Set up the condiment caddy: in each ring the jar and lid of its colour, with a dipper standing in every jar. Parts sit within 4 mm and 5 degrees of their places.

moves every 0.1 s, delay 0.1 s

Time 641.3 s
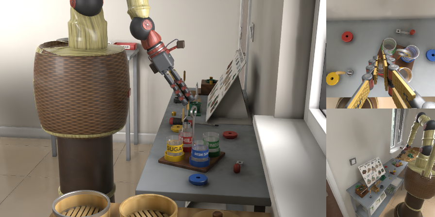C517 R521602622554584495491500400008e457449664

R499511502
R499525502
R499533502
R499532501
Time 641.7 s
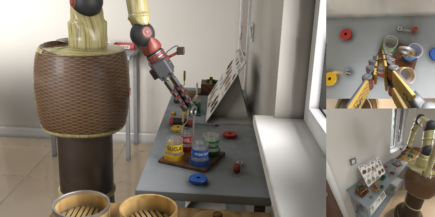C517 R521609623554584496491500400008e459454662

R498526501
R498518501
R498509501
R498505502
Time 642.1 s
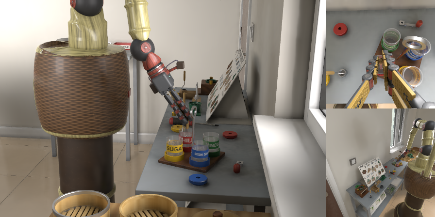C517 R521620622554584495491500400008e462463658

hold
hold
R499500501500500500520
hold
hold
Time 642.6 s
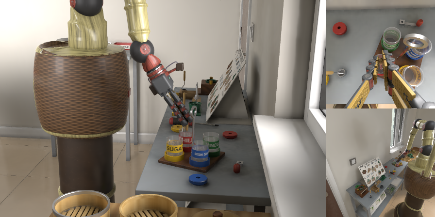C517 R521620622555584495491500400008e462465657

hold
hold
R500499502
hold
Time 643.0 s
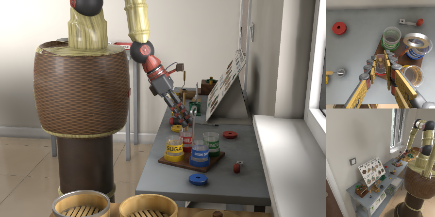C517 R521621622555584495491500400025e462465657

hold
hold
hold
R499486501
R499472502
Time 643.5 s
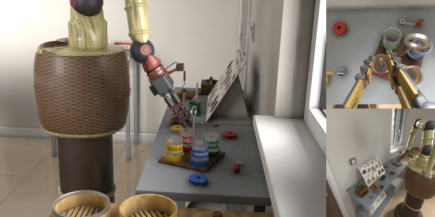C517 R521620623554584495491500400028e462464658

R499458506500498500500
R499454515500495501500
R499461530500491501500
R499475544500487501500
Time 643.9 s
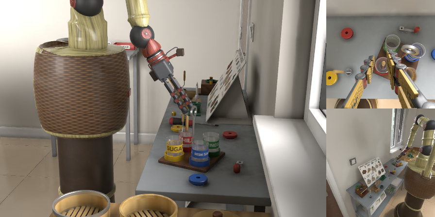C517 R521606625554584496494500400028e458452664

R499491552500483502500
R500502553500481502500
R499507552501481502500
R499508550501481502500
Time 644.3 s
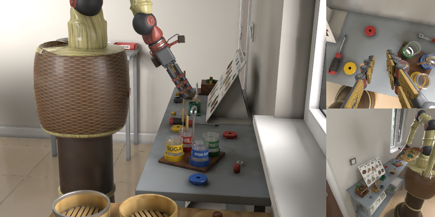C517 R521601645552585507516499401028e458446673

R498507548500481501500
R498506547500481501500
R498505546500481501500
R498506545500481502500
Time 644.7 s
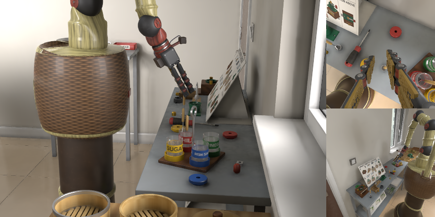C517 R521604665546587520542499409028e462446677

R498506544500481501500
R499506543500481501500
R499505542500481501500
R499505542499481501500
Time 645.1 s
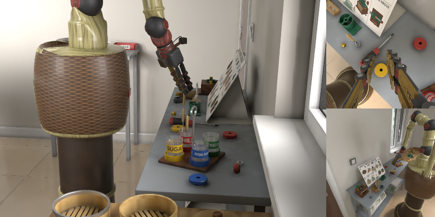C517 R521607683536588531565500424028e468448682

R498506543499481501500
R497506543500482500500
R498505538500484500500
R499503532500486500500
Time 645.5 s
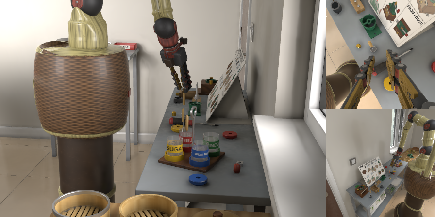C517 R521611703524589539585500447028e476449691

R499502524500490500500
R499501516500494500500
R498500508501497500500
hold
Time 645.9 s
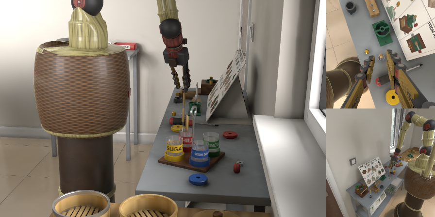C517 R521612713518589541591500459028e479450695

hold
hold
R499499500
hold
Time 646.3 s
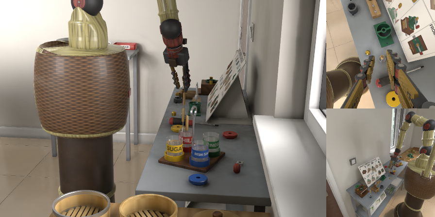C517 R521612713518589542591500459028e479450695

R500504500
R501513500
R502521502
R504523505
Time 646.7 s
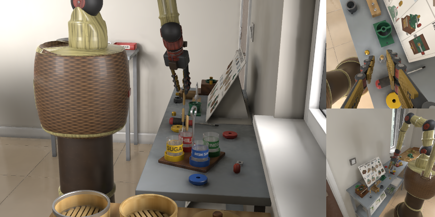C517 R521616713518589542591501459028e481453694

R503520507
R502513506
R500506503
R499501501
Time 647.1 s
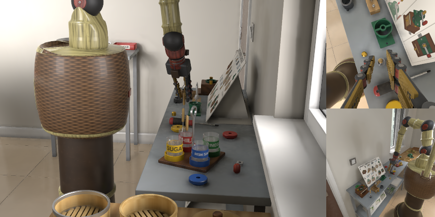C517 R523624716518589542591501459028e486461694

hold
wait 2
R499499500
hold
hold
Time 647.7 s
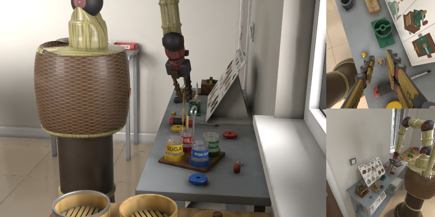C517 R523625716518589542591500459028e486461695

R498499499
hold
R499499500
hold
R499499500500500500472
hold
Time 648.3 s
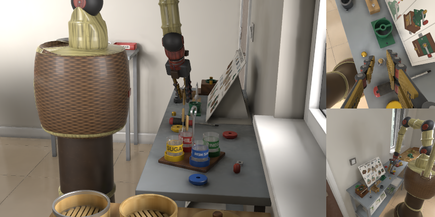C517 R523625716518589542591500459028e486461694

hold
hold
hold
hold
hold
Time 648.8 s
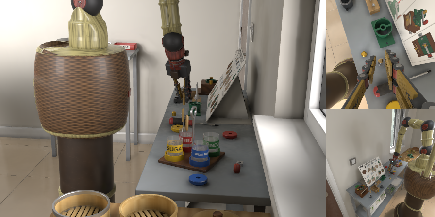C517 R523625715518589542591500459018e486461694

hold
hold
hold
hold
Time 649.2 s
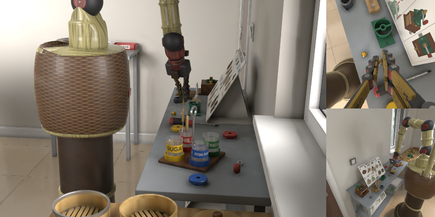C517 R523625715518589542591500459008e486461694

hold
R500486499
R502473495500501500500
R510466482499505500500
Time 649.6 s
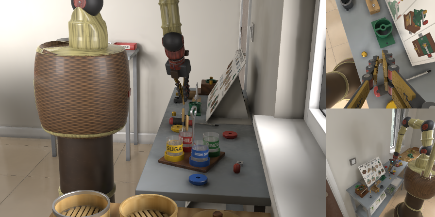C517 R523623715518589542591500459008e486460695

R518468468500509500500
R525476458501511500500
R528485453500511500500
R529489451500511500500
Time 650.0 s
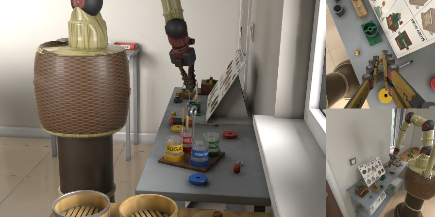C517 R531610701524589539585500447008e481450688

R529490451500511500500
R528490452499510500500
R528490453499509499500
R528490453499509499500
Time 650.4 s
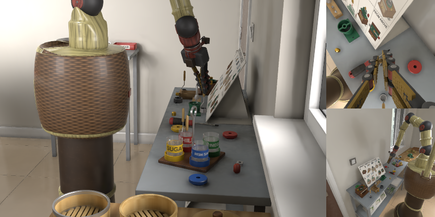C517 R542607683528589536577501437008e483451681

R526491452499509500500
R521490450499509500500
R513490448499509499500
R502489447499510499500
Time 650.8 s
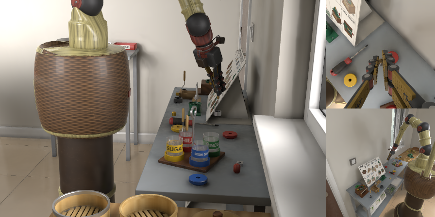C517 R553604662532589532569501427008e484453673

R492489447499511500500
R485489448499511500500
R479491450499511500500
R477491450499511500500
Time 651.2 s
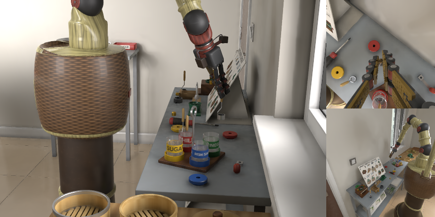C517 R552600638537589526557500418008e479454664

R477491450500511500500
R477491450500511500500
R476491450499510500500
R477491450499510500500
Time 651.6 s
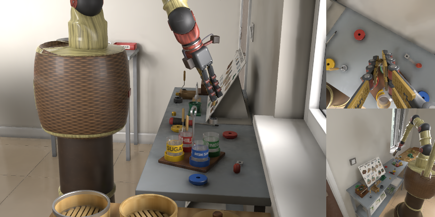C517 R541596614542589519541500409008e469454653

R477495453499509501500
R480503459499508501500
R484510467499507500500
R491514482
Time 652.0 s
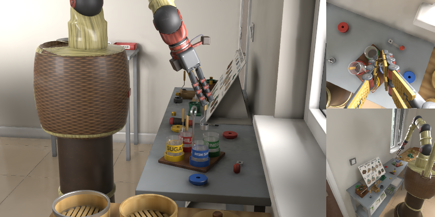C517 R533596596543589514531500405008e465456647

R496514494
R499508502
hold
hold
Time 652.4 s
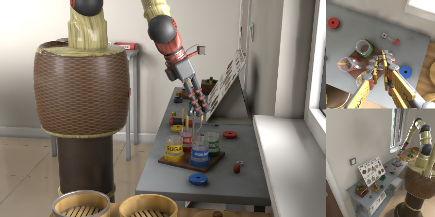C517 R530602591544589512527500404008e465460643

hold
hold
hold
hold
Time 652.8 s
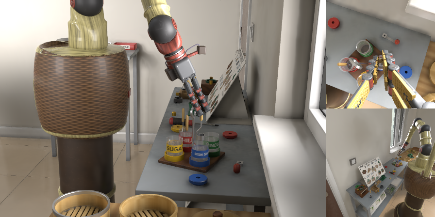C517 R530602591544589512527500404008e465461643

hold
hold
R499510503
R498524504
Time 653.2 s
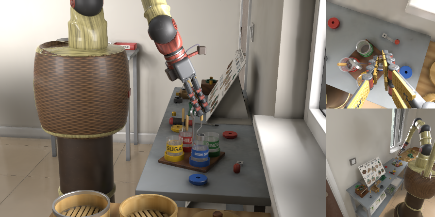C517 R530602591544589512527499404008e465460643

R498533503
R499531501
R498525502
R498518502
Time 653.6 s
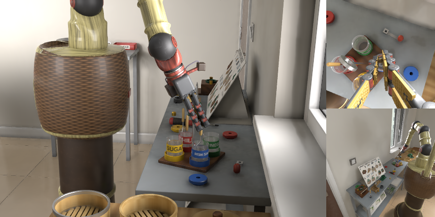C517 R530616592544589513528500404008e468469639

R498510501
R499505502
hold
hold
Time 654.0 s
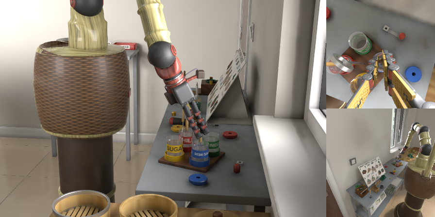C517 R530620592544589512527500404008e469473637

R499498501
hold
R499498501500500500520
hold
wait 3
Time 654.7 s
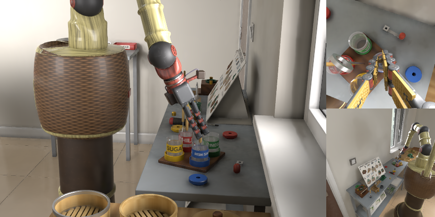C517 R530620592544589512527500404009e469473637

hold
hold
hold
hold
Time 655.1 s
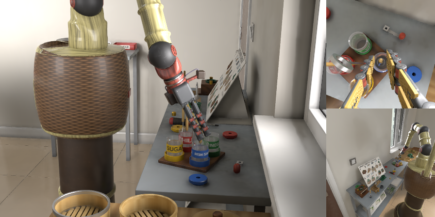C517 R530620592544589512527500404028e469473637

hold
R499486501
R499471501
R499455501
R497448504
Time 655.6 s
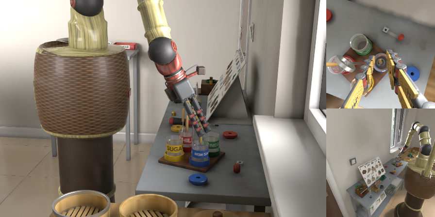C517 R530615592544589512527500404028e468469639

R495446511500501500500
R493451520501503500500
R489468534501503500500
R484486546501503500500
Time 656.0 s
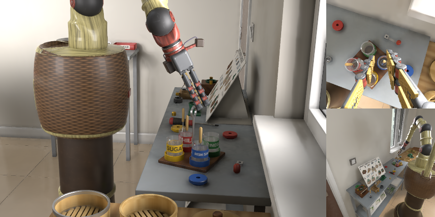C517 R529594596544589511525499403028e462453649

R482502553501504501500
R482508552500504501500e498488521
R482512552500503500500e498491518
R481512552501503500500
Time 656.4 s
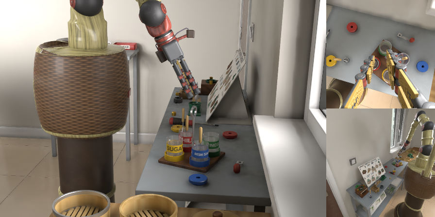C517 R521593619545589508519499402028e458443663

R481513553501503500500
R482512552501502500500
R482514552
R485516550
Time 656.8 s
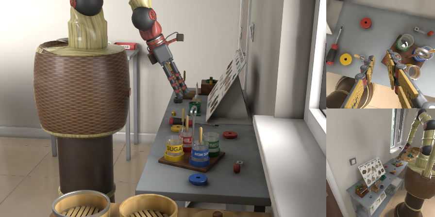C517 R515599638545589506515500401028e457443671

R492521542500498500500
R499523530500497500500
R503521517501497500500
R505515507501498500500
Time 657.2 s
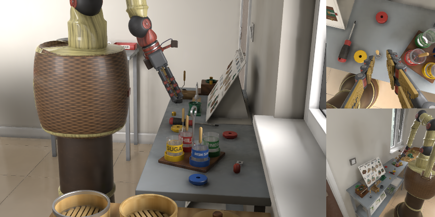C517 R512608656545589507517499401028e457448677

R503507502500499500500
hold
R498498501
hold
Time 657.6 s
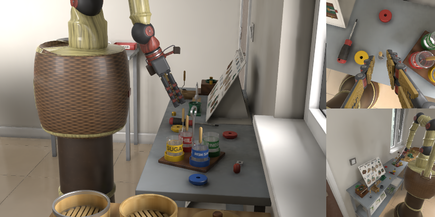C517 R513612657544589508519500402028e459452677

R500500501
R504508502
R507517503
R510522504
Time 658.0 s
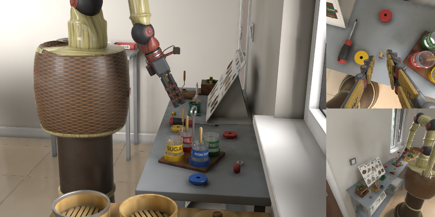C517 R514615657544589509519500402028e462455675

R510521503
R507516503
R504510502
R501504501
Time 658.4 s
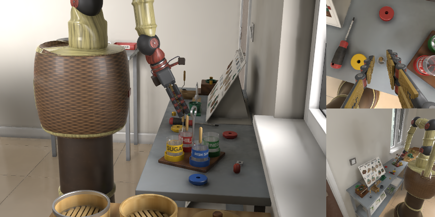C517 R518623658544589509519500402028e465461674

hold
R499498501
hold
R500498501500500500472
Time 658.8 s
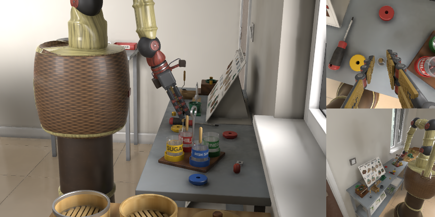C517 R519625658544589508519500402028e466463674

hold
hold
hold
hold
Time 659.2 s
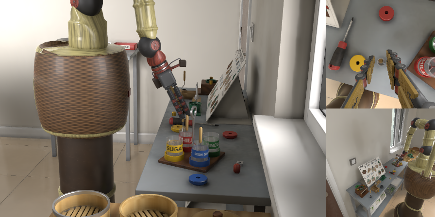C517 R519625658544589509519500402026e466463674

hold
hold
hold
hold
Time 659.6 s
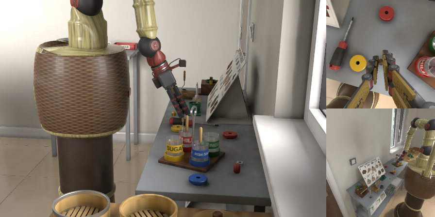C517 R519624658544589509519500402009e466463674

hold
hold
hold
R498487500
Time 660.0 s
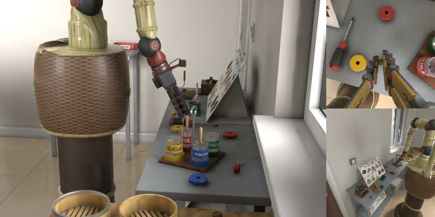C517 R519625658544589509519500402008e466463674

R496474497500501500500
R491464487500505500500
R485463476500509500500
R480468465500513500500
